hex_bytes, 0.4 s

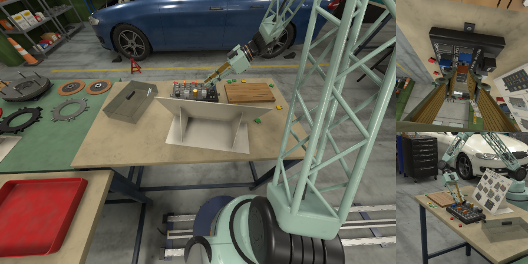R 65 488 722, -75 66 -3, 4 0 -100, 29. Camera 583, 0 82 58, 100 0 0

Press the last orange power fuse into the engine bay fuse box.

85F8067AF7FE810806E43
